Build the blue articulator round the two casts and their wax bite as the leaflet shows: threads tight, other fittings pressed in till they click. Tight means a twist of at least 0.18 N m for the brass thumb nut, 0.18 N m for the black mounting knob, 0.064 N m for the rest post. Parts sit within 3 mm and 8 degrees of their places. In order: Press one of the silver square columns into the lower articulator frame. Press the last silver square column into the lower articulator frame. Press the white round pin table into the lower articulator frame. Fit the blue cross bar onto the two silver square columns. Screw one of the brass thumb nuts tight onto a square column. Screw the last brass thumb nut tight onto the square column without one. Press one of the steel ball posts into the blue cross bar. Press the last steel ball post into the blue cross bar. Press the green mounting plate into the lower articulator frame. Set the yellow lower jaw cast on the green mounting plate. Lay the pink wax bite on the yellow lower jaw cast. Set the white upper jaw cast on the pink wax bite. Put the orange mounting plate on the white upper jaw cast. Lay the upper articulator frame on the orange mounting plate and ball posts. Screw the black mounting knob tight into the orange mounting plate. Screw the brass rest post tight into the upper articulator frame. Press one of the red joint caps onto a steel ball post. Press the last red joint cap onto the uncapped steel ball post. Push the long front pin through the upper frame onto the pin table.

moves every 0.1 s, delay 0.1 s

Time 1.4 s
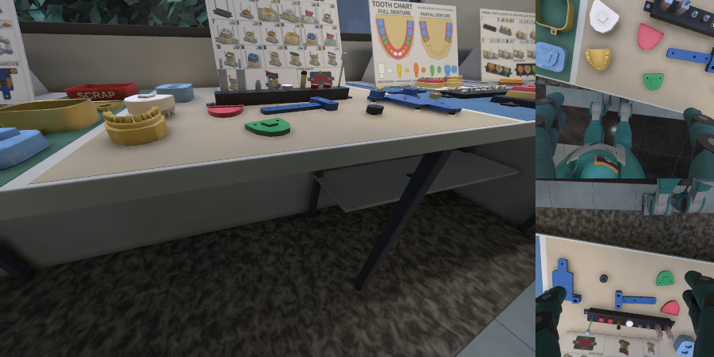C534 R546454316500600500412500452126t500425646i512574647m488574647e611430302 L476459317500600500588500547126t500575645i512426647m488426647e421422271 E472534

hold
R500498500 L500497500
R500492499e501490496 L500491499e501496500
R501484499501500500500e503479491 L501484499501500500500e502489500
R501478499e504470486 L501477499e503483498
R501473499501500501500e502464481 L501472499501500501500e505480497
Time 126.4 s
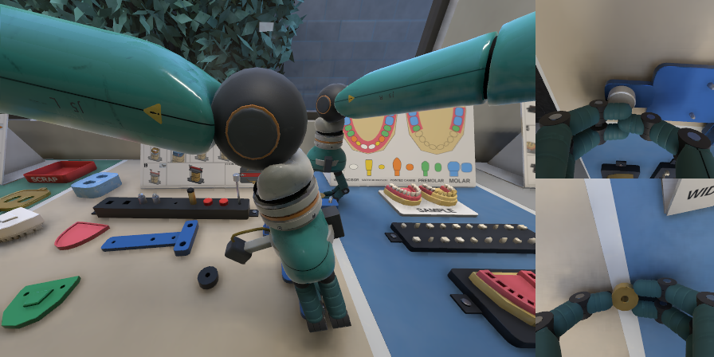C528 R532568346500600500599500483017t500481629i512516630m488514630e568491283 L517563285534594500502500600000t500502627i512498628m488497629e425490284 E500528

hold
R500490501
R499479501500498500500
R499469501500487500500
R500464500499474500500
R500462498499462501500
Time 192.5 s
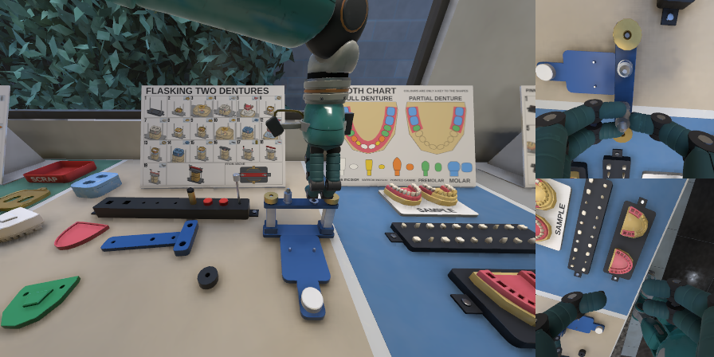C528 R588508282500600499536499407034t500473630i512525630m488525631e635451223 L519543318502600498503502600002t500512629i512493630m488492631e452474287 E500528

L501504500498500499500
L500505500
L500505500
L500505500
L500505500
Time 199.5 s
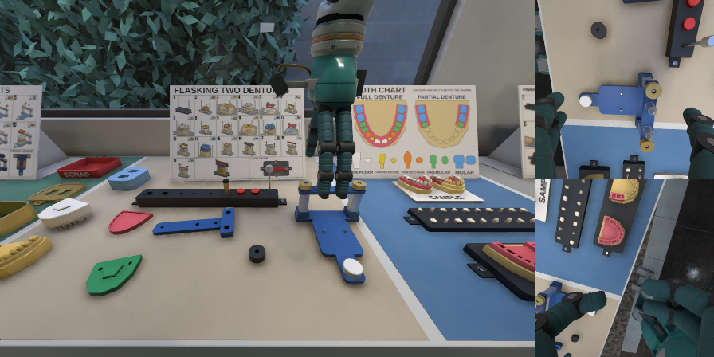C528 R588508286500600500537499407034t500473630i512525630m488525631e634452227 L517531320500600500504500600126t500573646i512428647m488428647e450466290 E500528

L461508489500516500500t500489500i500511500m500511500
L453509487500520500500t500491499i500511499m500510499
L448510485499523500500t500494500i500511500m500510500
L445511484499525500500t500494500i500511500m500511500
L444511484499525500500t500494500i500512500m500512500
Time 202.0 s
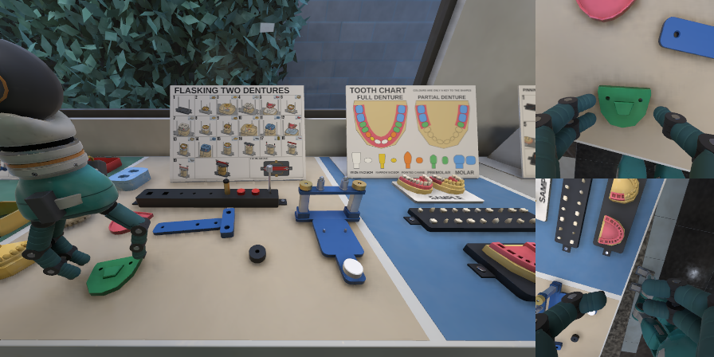C528 R588508286500600500537499407034t500473630i512525630m488525631e635452227 L437562300499600499597502526064t500541645i512461647m488460647e379474264 E500528

L500508500
L500502500
hold
Lt500496500m500504500
Lt500495500m500505500
Lt500495500m500505500
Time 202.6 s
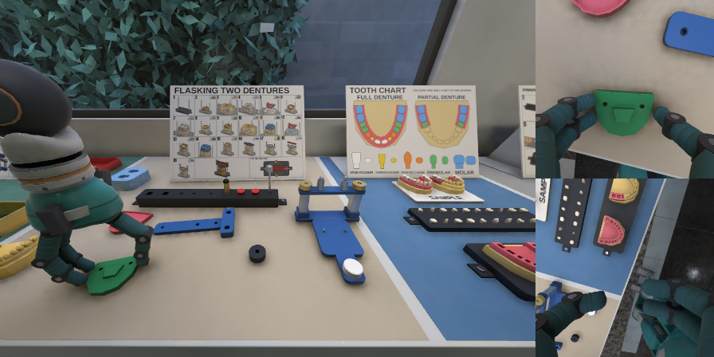C528 R588508286500600500537499407034t500473630i512525630m488525631e634452227 L436564300498600499597502526060t500538646i512460647m488463647e380475264 E500528

Lt500495500m500505500
Lt500498500i500502500m500502500
Lt500495499i500505499m500504499
hold
Lt500494499i500505500m500505499
L500501500t500494499i500504500m500505500
Lt500494499i500505500m500505500
Lt500493499i500506499m500506499
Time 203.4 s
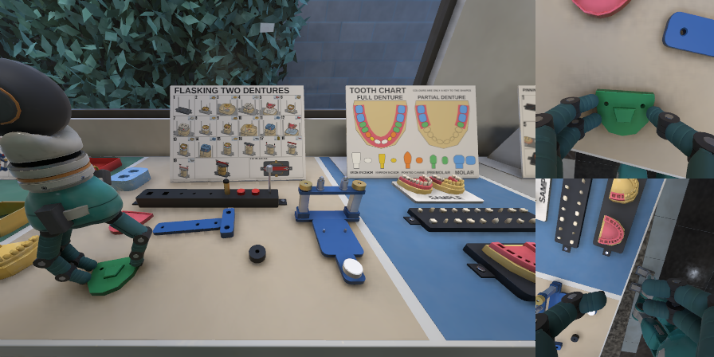C528 R588508286500600500537499407034t500473630i512525630m488525631e634452227 L436563300498600500597502526049t500531644i512464646m488467646e380475264 E500528

Lt500493499i500507499m500507499
Lt500493499i500507499m500507499
Lt500492499i500507500m500508499
Lt500491498
L500500500i500508499
L500491500
L501477500
L502461501500501500500e497476497
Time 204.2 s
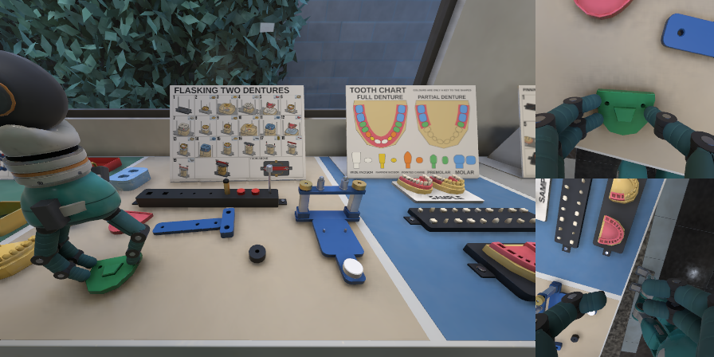C528 R588508286500600500537499407034t500473630i512525630m488525631e634452227 L437557300499600500597502526046t500530645i512466646m488469646e379473264 E500528

L506451501500502500500
L520449504500503500500
L535455507499503500500
L549470510499504500500
L558485511499504500500
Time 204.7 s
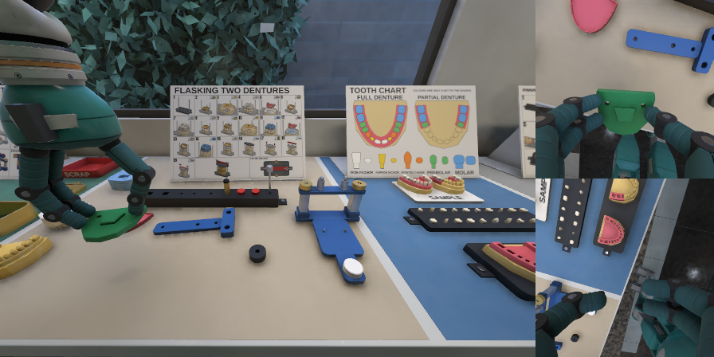C528 R588508286501600500537499407034t500473630i512525630m488525631e635452227 L451535303499600500598501521045t500530645i512466646m488469646e386463271 E500528

L562495511500504500500e549502536
L563498511500503500500e553502532
L562499511500503500500e555504528
L563500511500504499500e557505523
L563501511501504499500
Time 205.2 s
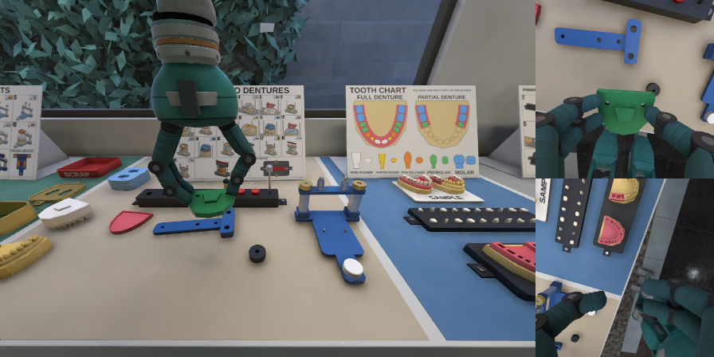C528 R588508286501600499537499407034t500473630i512525630m488525631e634452227 L488534309499600499599501513045t500530645i512466646m488469646e416465287 E500528

L562500512501503500500
L563500512501503500500
L562502511501504499500
L560511511501504499500
L554523510501503499500
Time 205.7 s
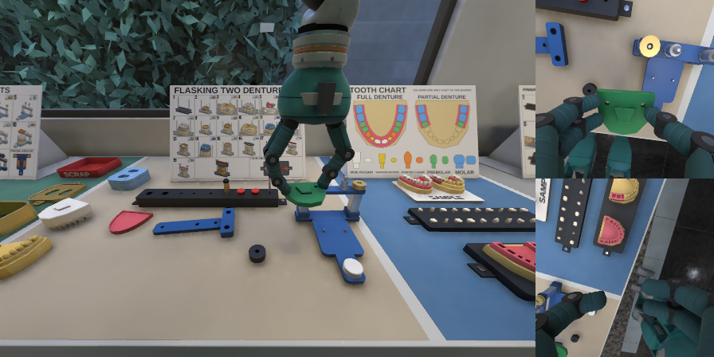C528 R588508286501600500537499407034t500473630i512525630m488525631e634452227 L518536315499600499600502507045t500530645i512466646m488469646e450469290 E500528

L538533507501503499500
L522539505501503499500
L509535503
L502527501501501500500
L500515500
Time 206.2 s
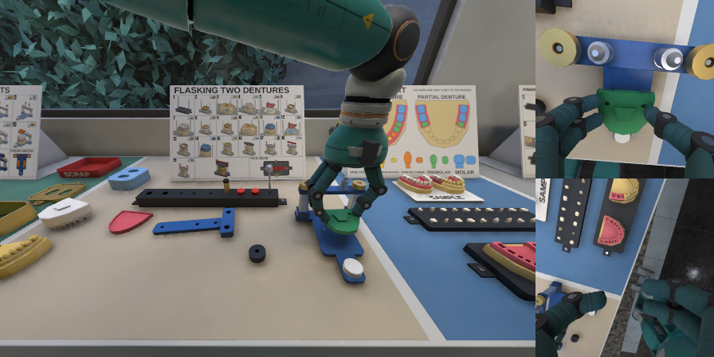C528 R588508286501600500537499407034t500473630i512525630m488525631e634452227 L530553317499600499600501503045t500530645i512466646m488469646e465479286 E500528

hold
hold
hold
hold
L500502501
L500504502
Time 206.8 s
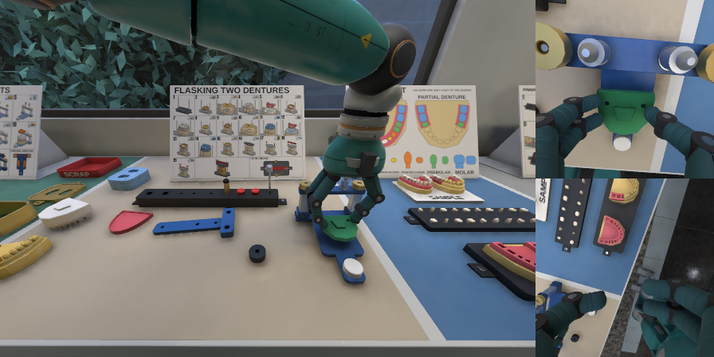C528 R588508286500600500537499407034t500473630i512525630m488525631e634452227 L530555317499600500600501503045t500530645i512466646m488469646e465480286 E500528

L501506502500501500500
L501506501
L501505501500501500500
L500505501
L500505501
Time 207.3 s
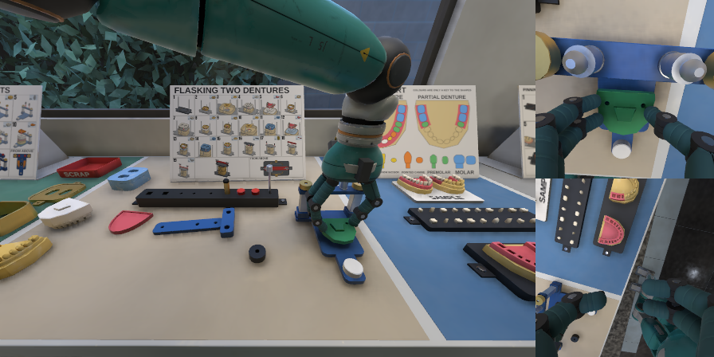C528 R588508286500600500537499407034t500473630i512525630m488525631e634452227 L531558318499600500600501502045t500530645i512466646m488469646e467482285 E500528

L500504500
L500504500
L500504500
L500504501
L500505501
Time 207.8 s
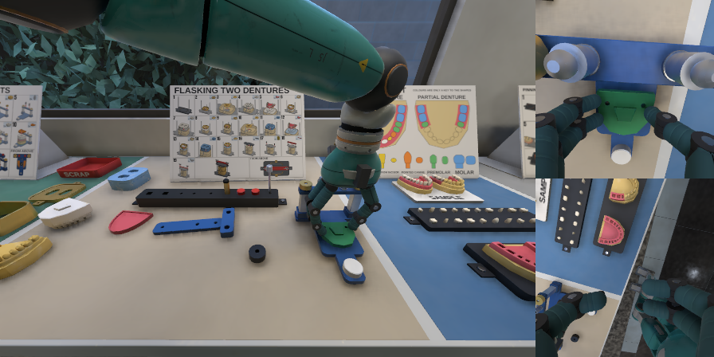C528 R588508286500600500537499407034t500473630i512525630m488525631e634452227 L531560318499600500600501502045t500530645i512466646m488469646e467484284 E500528

hold
hold
L500500500
hold
hold
hold
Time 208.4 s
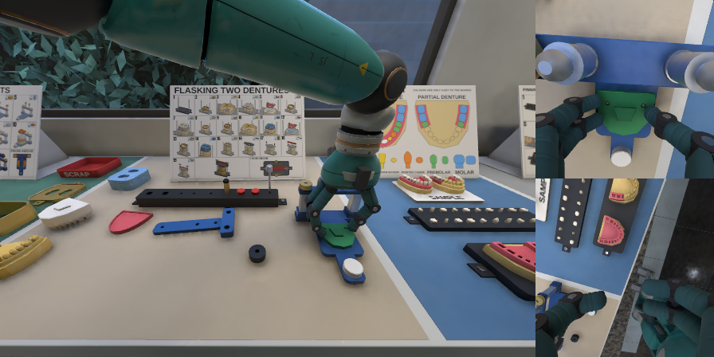C528 R588508286500600500537499407034t500473630i512525630m488525631e634452227 L531560318499600500600501502046t500530645i512467646m488469646e467484284 E500528

Lt500492498i500507499
Lt500496500i500504500m500504500
Lt500502500i500501500m500499500
Lt500505500i500499500m500497500
Lt500506500m500496500
Li500498500
L500495500t500507500i500493500m500494500
L499483500t500513500i500483500m500486500
L495468501499499500500t500516500i500482500m500483500
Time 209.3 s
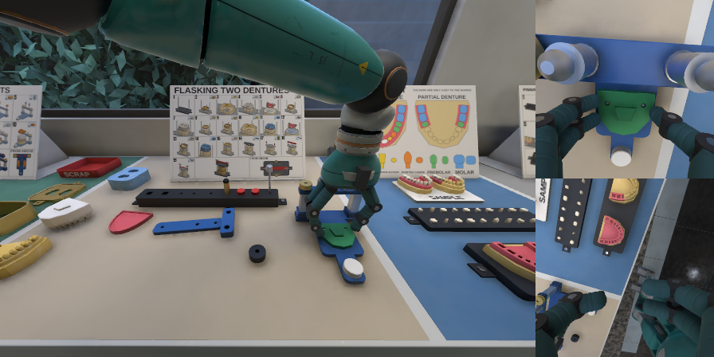C528 R588508286500600500537499407034t500473630i512525630m488525631e634452227 L531557318499600500600501502064t500541645i512459646m488461647e466482285 E500528

L486456500499498500500i500488500
L474455498500498500500
L457465495500497500500i500499500
L445479494499497500500
L439491494499497500500
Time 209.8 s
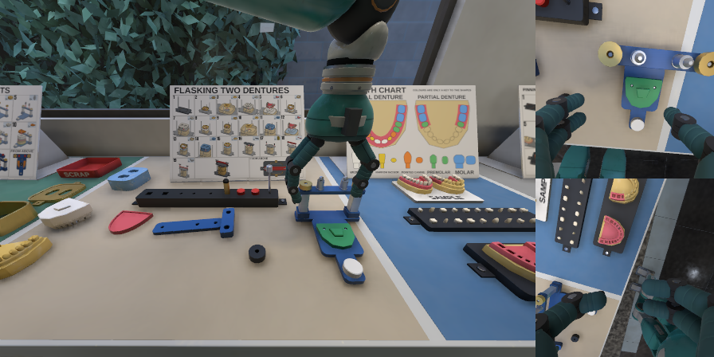C528 R588508286500600500537499407034t500473630i512525630m488525631e634452227 L516538317499600500600501506087t500553645i512448647m488448646e444469291 E500528

L437498494499497500500
L436500494499497501500
L436501494499497501500
L437501493499497500500
L437501493499497500500
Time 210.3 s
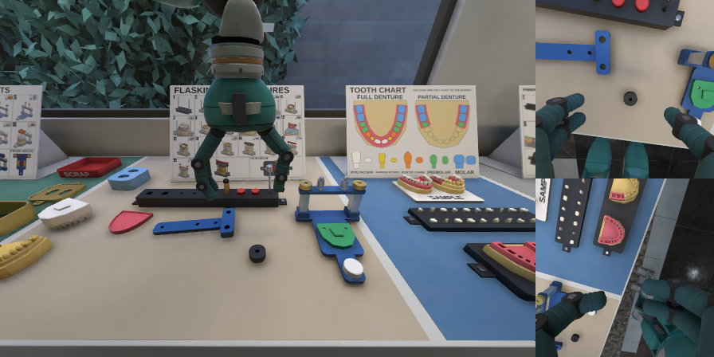C528 R588508286500600500537500407034t500473630i512525630m488525631e634452227 L479537313500600500599500512088t500553645i512448647m488448646e411466286 E500528

L437500494499497500500
L437500494500496500500
L437500494500496500500
L437500494499497501500e459491465
L438500494499497501500e463490464
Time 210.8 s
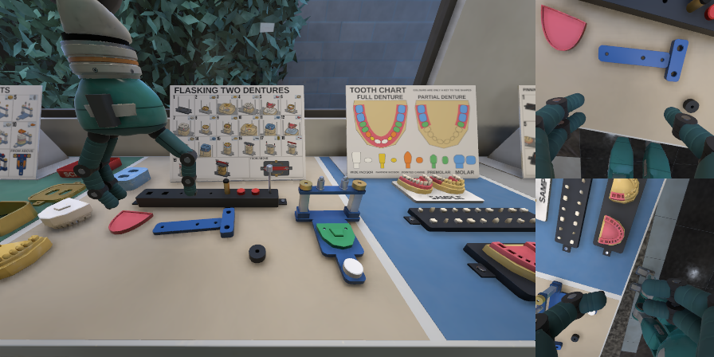C528 R588508286500600500537500407034t500473630i512525630m488525631e634452227 L444537309500600500598500518088t500553645i512448647m488448646e384463269 E500528

L438501494500497500500e466491461
L437501494500497500500e469492460
L437499494500497500500e474491461
L437503493500497500500e479493463
L440505495500497500500e484494468
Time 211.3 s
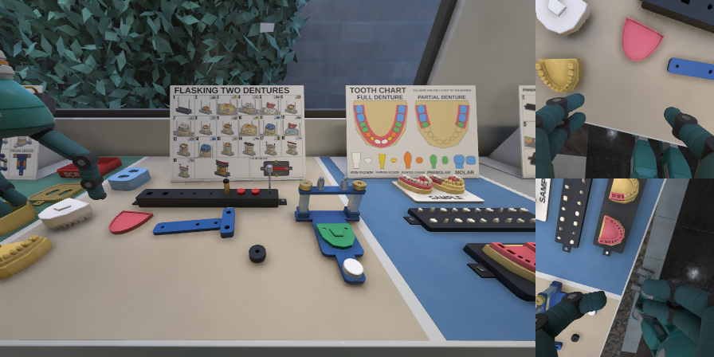C528 R588508286500600499537499407034t500473630i512525630m488525631e634452227 L414537306500600499597500523088t500553645i512448647m488448646e369459248 E500528

L445513495500497501500
L457525495500497501500
L473528498
L487525499500499500500
L496514500500499500500
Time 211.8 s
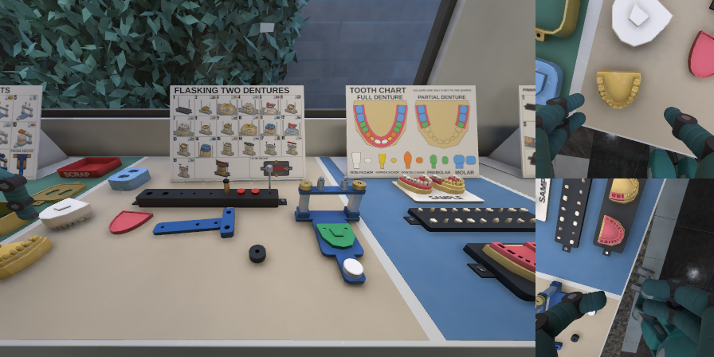C528 R588508286500600500537499407034t500473630i512525630m488525631e634452227 L391547304500600499596500527088t500553645i512448647m488448646e365461241 E500528

hold
hold
L500511501
L499522502
L498528501501500500500
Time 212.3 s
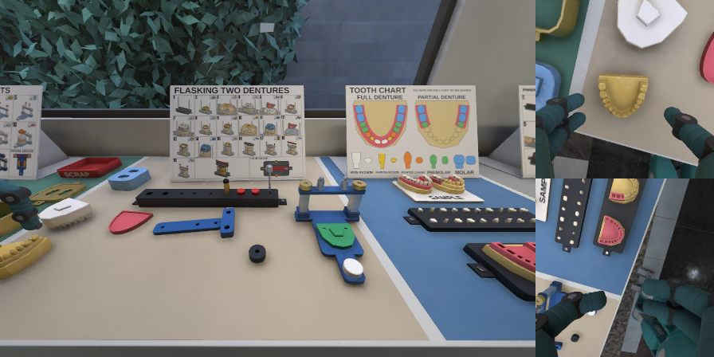C528 R588508286500600500537499407034t500473630i512525630m488525631e634452227 L390553304500600499596500528088t500553645i512448647m488448646e365464242 E500528

L499526501
L499521500
L500515500
L500508500
hold
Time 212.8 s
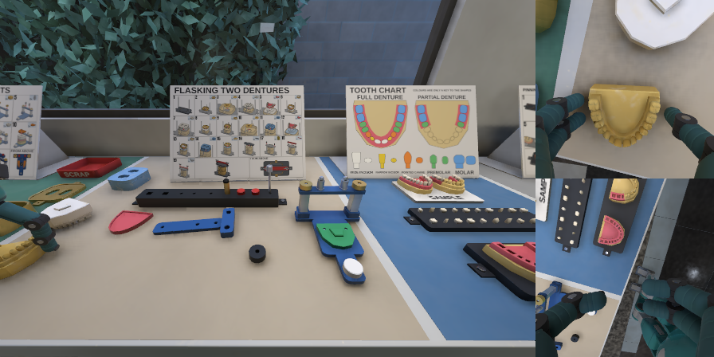C528 R588508286500600500537499407034t500473630i512525630m488525631e634452227 L390564304500600500596500528088t500553645i512448647m488448646e366468245 E500528

L500500500
Lt500494500i500504500m500505500
Li500505500
Li500505500m500505500
Li500505500m500505500
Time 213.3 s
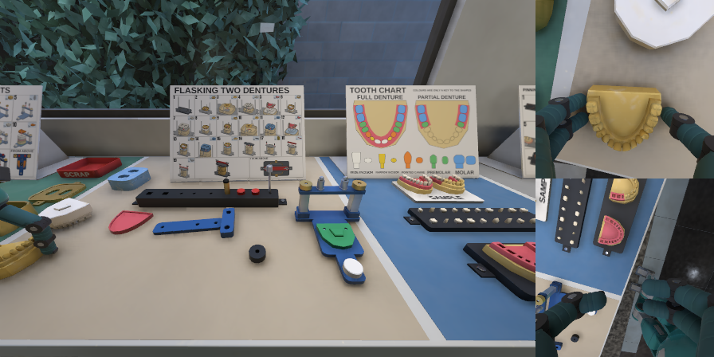C528 R588508286500600500537499407034t500473630i512525630m488525631e634452227 L390564304500600501596500528077t500547645i512453646m488453646e366468244 E500528

Li500505500m500505500
Lt500499500i500505500m500505500
Lt500498500i500501500m500505500
Lt500496500m500505500
Lt500495500i500499500m500505500
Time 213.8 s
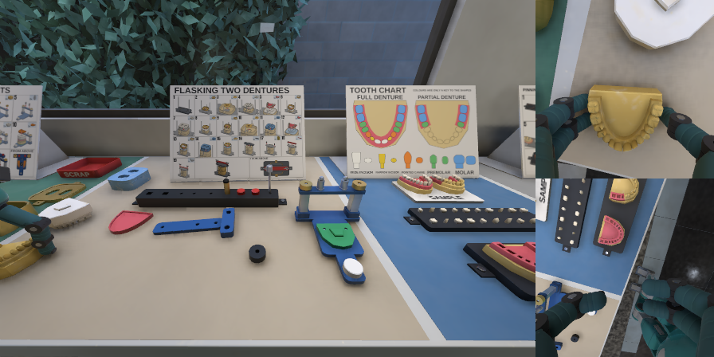C528 R588508286500600500537499407034t500473630i512525630m488525631e634452227 L390564304500600501596500528070t500544645i512456647m488460646e366468244 E500528

Lt500495500m500501500
Lt500499500m500499500
Lt500492500i500507500m500507500
Lt500483498i500514499m500515498
Lt500476496i500519498m500520497
hold
Lt500475494i500519497m500521496
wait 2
L500488500
L500473500
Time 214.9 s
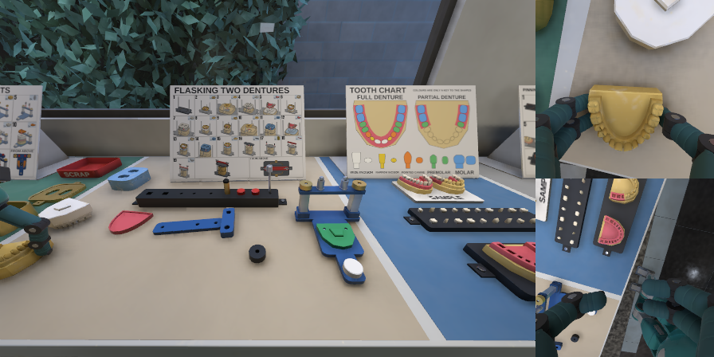C528 R588508286500600500537499407034t500473630i512525630m488525631e634452227 L390564304500600500596500528064t500541645i512458647m488461647e366467244 E500528

L500458501
L500448501
L500441501e499476489
L500438500e500475489
L503437500
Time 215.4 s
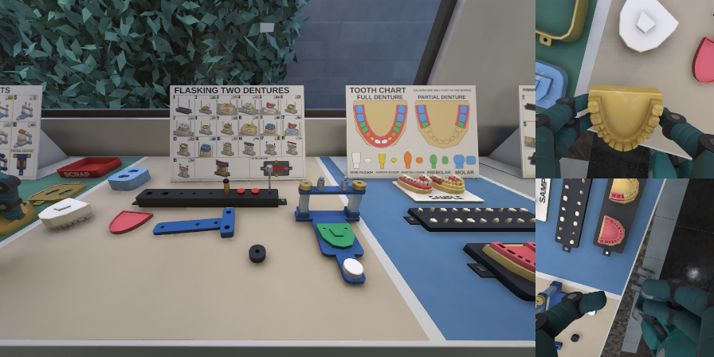C528 R588508286500600500537499407034t500473630i512525630m488525631e634452227 L390538305500600501596500528064t500541645i512458647m488461647e364455237 E500528

L509441501499501500500
L528457503
L547477505499501500500
L559491506499502500500
L563497505500503500500
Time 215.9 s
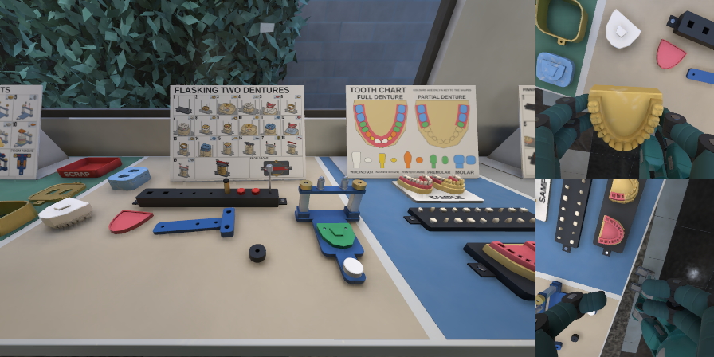C528 R588508286501600500537499407034t500473630i512525630m488525631e635452227 L404515306500600500596500527064t500540645i512458647m488461647e368452244 E500528

L563499504500504500500e520500536
L562499505500504500500
L563499506500504500500
L563501505500504499500
L563500505500504499500
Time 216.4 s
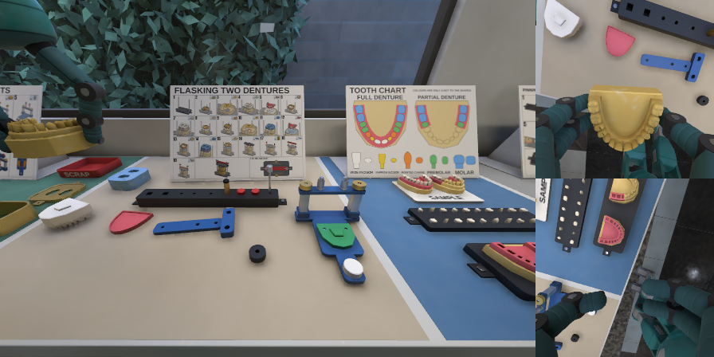C528 R588508286501600499537499407034t500473630i512525630m488525631e635452227 L439515309499600500598501520064t500540645i512458647m488461647e383454265 E500528

L562499505500504500500
L562500505501504500500e545500534
L562500505501504499500e548499530
L563500505500504499500e551500526
L563499506500504500500
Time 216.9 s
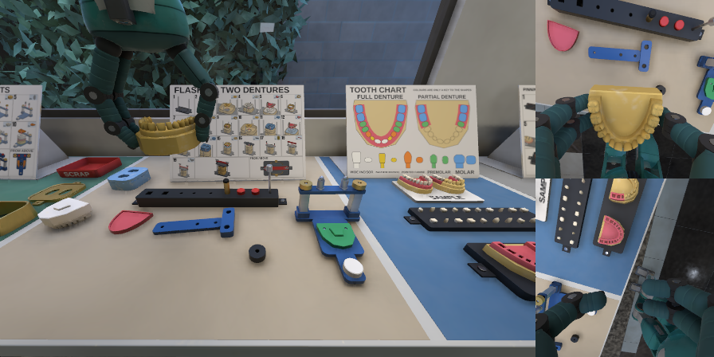C528 R588508286501600499537499407034t500473630i512525630m488525631e634452227 L473515312500600501599500512064t500540645i512458647m488461647e408454283 E500528

L562500505501504500500
L563500505501504499500
L562500506501504499500
L563500506501504499500
L562501505501504500500
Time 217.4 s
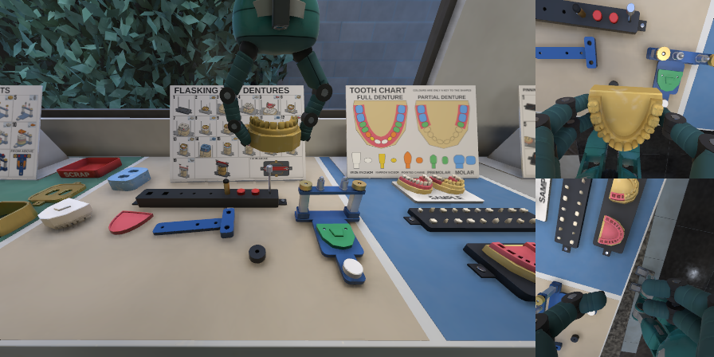C528 R588508286501600499537499407034t500473630i512525630m488525631e634452227 L511515315500600501600500504064t500540645i512458647m488461647e441456289 E500528

L559506505501504500500
L544526503
L525546502
L510557502
L502558501
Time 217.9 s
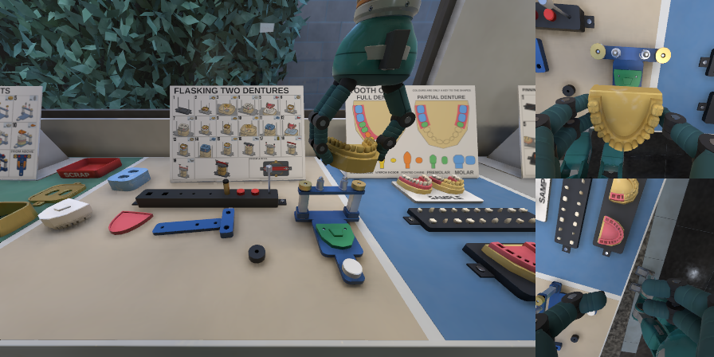C528 R588508286501600499537499407034t500473630i512525630m488525631e634452227 L530533317499600501600501501064t500540645i512458647m488461647e463467287 E500528

L499554500
L500545500
L500534500
L499525500
L500513500
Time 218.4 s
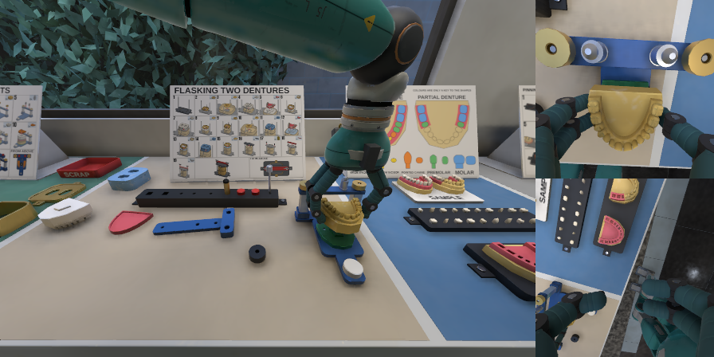C528 R588508286500600500537499407034t500473630i512525630m488525631e634452227 L530555317500600502600500501064t500540645i512458647m488461647e465479286 E500528

hold
hold
hold
hold
L499501500500500499500
L500502500
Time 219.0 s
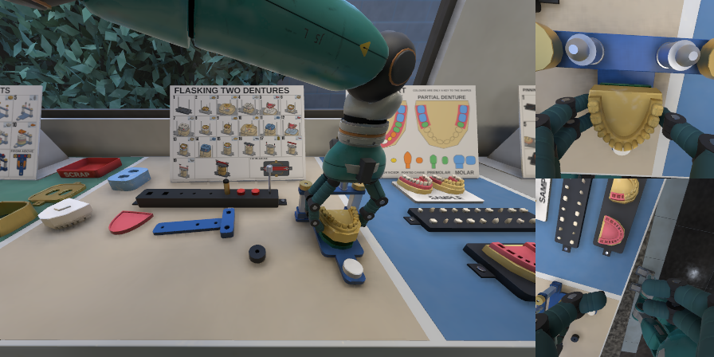C528 R588508286500600500537499407034t500473630i512525630m488525631e634452227 L531556317500600502600500501064t500540645i512458647m488461647e464480286 E500528

L500503500499499499500
L500504500
L500504500
L500504500
L500505500
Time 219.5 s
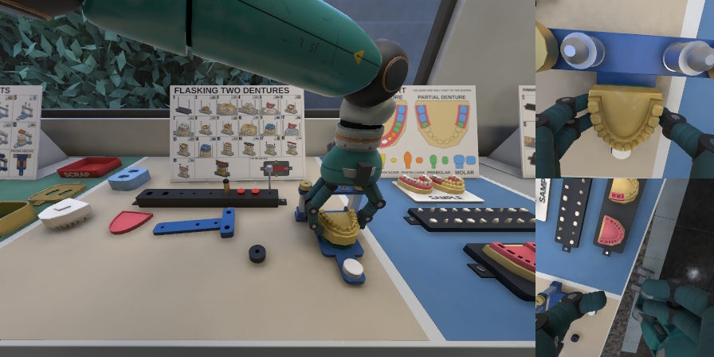C528 R588508286500600500537499407034t500473630i512525630m488525631e634452227 L531559317501600501600499501064t500540645i512458647m488461647e464482286 E500528

L500505500
hold
hold
L500500500
hold
hold
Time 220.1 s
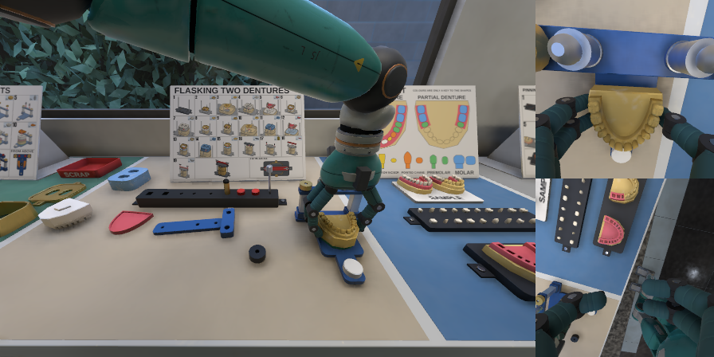C528 R588508286500600500537499407034t500473630i512525630m488525631e634452227 L531559317501600501600499501064t500541645i512458647m488461646e465482285 E500528

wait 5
Lt500477496i500518498m500520497
Lt500489499i500509500m500510499
Lt500501500i500499500m500500501
Lt500501500i500498500m500498500
Lt500502500i500497500m500497500
Lt500503500i500497500m500496500
Li500497500m500497500
Li500499500m500497500
hold
L500492500t500501500i500501500
L500480500t500499500m500500499
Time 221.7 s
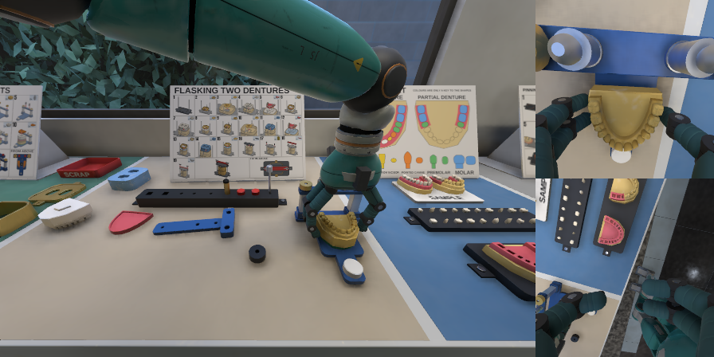C528 R588508286500600500537499407034t500473630i512525630m488525631e634452227 L531559317501600501600499501074t500546645i512454647m488456647e464482286 E500528

L495466501t500499500i500502500m500501500
L489455501500501500500
L474457504500502500500
L456470505499502500500
L444484506499502501500
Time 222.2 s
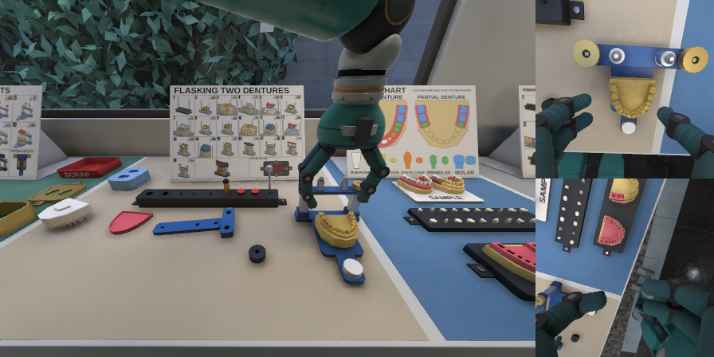C528 R588508286500600500537500407034t500473630i512525630m488525631e634452227 L522540318502600502600498500072t500545645i512456647m488456647e450469290 E500528

L440494507499502501500
L439499507499502501500
L439501506499502500500
L439501507499502500500
L440501507499502501500
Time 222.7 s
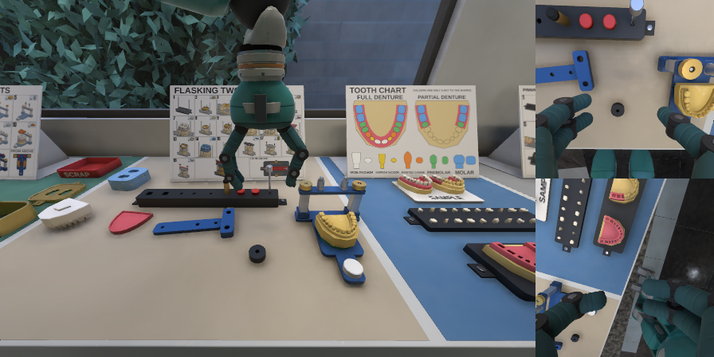C528 R588508286500600500537500407034t500473630i512525630m488525631e634452227 L490537321501600501600499496072t500545645i512456647m488456647e420467288 E500528

L439500507500502501500
L439500507500502501500
L440500507500502501500
L440500507500502501500
L439501507499503501500
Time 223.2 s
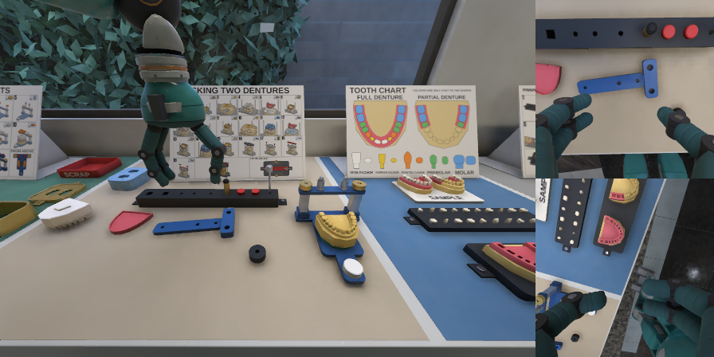C528 R588508286500600500537499407034t500473630i512525630m488525631e634452227 L457537325500600501600500492072t500545645i512456647m488456647e397466278 E500528

L440503507
L443509507500502500500e475499481
L450516506
L463523504500502501500
L479528503
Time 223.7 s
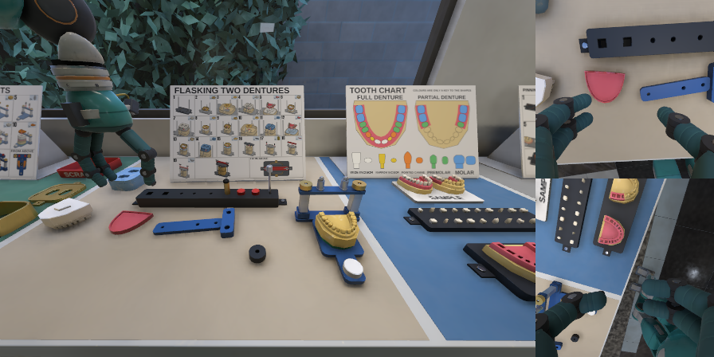C528 R588508286500600500537499407034t500473630i512525630m488525631e634452227 L425544328500600500599500488072t500545645i512456647m488456647e385467269 E500528

L491522502
L498510500
hold
hold
L500502501
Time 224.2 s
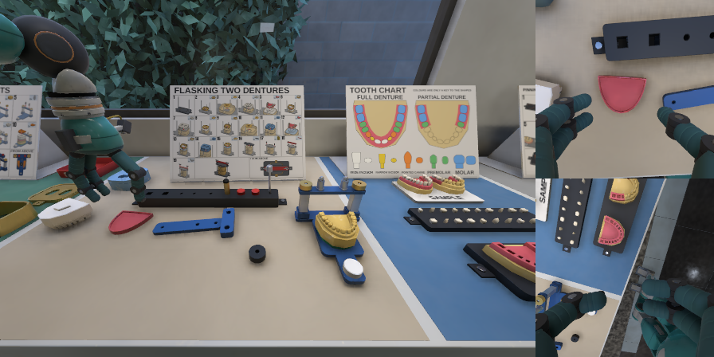C528 R588508286501600500537499407034t500473630i512525630m488525631e634452227 L423550329499600500599501487072t500545645i512456647m488456647e384470269 E500528

L499511504
L498520506501501500500
L498525506
L499525504
L500521502
